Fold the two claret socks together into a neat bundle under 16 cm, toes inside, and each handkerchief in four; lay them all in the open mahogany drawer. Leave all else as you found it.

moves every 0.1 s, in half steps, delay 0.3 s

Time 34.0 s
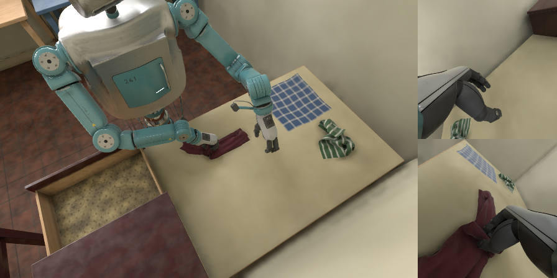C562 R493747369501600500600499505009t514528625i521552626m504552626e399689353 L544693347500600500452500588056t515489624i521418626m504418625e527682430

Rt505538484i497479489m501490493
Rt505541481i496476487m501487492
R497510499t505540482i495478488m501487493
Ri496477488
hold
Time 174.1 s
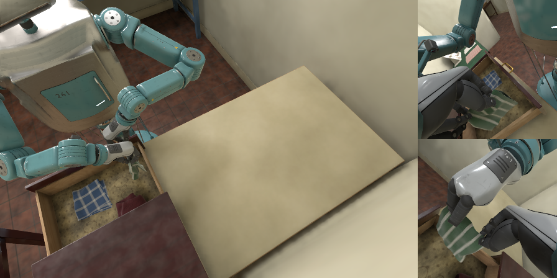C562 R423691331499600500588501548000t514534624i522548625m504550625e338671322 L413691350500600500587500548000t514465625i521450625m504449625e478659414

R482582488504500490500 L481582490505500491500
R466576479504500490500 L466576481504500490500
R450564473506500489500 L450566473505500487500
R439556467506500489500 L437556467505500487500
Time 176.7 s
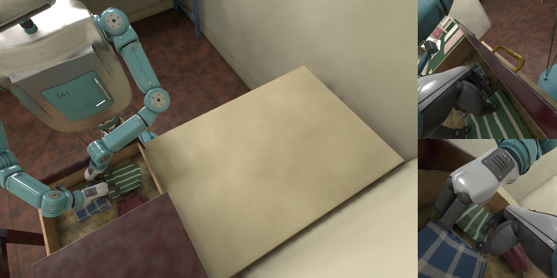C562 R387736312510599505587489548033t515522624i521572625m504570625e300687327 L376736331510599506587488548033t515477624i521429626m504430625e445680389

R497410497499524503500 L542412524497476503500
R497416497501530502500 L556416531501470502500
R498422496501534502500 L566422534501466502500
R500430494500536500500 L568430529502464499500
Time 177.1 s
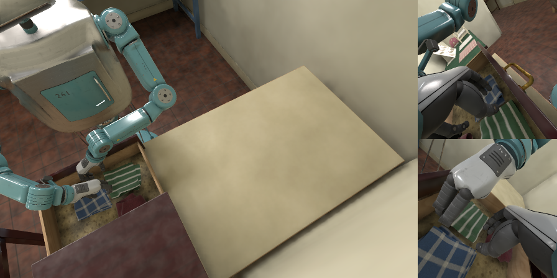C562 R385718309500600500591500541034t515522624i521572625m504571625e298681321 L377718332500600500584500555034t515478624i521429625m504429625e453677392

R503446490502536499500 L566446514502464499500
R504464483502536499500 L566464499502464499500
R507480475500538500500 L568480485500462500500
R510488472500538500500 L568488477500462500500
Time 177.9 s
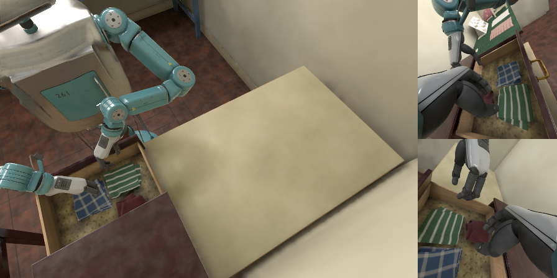C562 R386698303500600500599500489034t515522624i521572625m504571625e298677318 L406698335499600500544500590034t515478624i521429625m504429625e469670404

R508492473500538500500 L567492475500462500500
R510492472498538501500 L567492473500462500500
R510492472498536501500 L567492473499462498500
R509492470500536500500 L569492472499462498500e507486497
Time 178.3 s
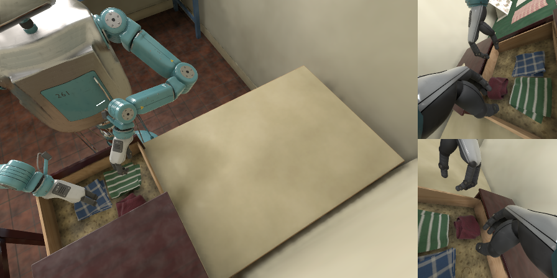C562 R388696296500600501591500459034t515522624i521572625m504571625e301677318 L422696329499600501513500599034t515478624i521429625m504429625e471669406

R509492470500538500500 L567492473499462498500
R510492472498538501500 L567492475500462500500
R509492475498536501500 L564492476500464500500
R507494475500532500500 L559492476500466500500
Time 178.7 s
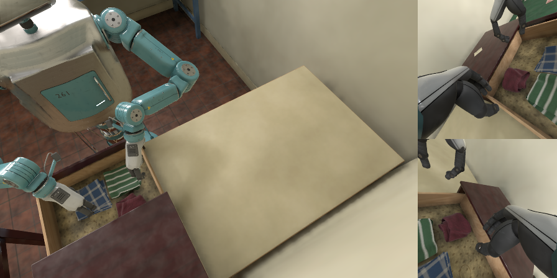C562 R389694291500600501579501438034t515522624i521572625m504571625e307677317 L435695323499600500489500599034t515478624i521429625m504429625e472666406

R505494481500524500500 L544496482499474498500
R504496488500516500500 L528498489499484498500
R502498495 L515498494500492500500
hold
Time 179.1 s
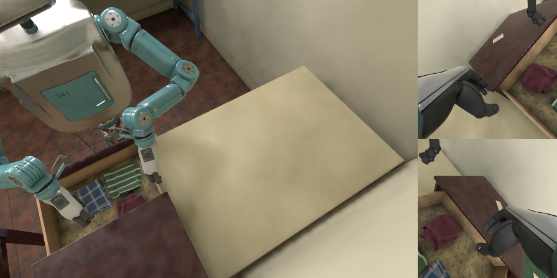C562 R391693285500600501559501420034t515522624i521572625m504571625e312676317 L449693318499600500462499592034t515478624i521429625m504429625e471665404

L500500500
hold
hold
hold
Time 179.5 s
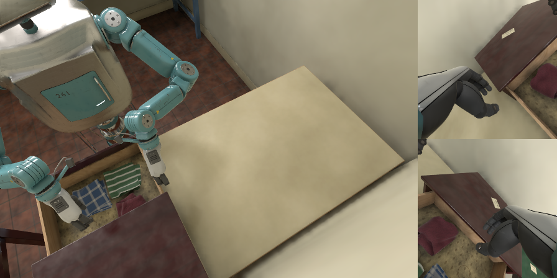C562 R392692284500600501557501418034t515522624i521572625m504571625e313676317 L451693317499600500459499591034t515478624i521429625m504429625e471664403

hold
hold
hold
hold
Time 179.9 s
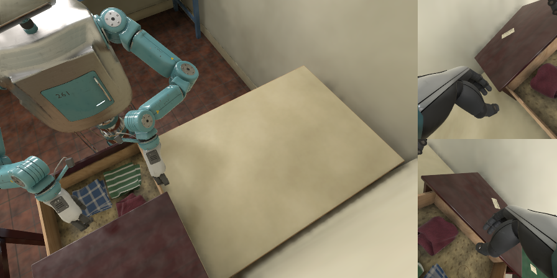C562 R392692284500600500557501418034t515522624i521572625m504571625e313676317 L451693317499600500459499591034t515478624i521429625m504429625e471665403

hold
hold
hold
hold
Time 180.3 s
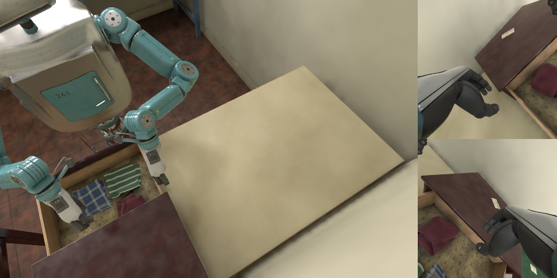C562 R392692284500600500557501418034t515522624i521572625m504571625e313676317 L450693317499600500459499591034t515478624i521429625m504429625e471665403

done
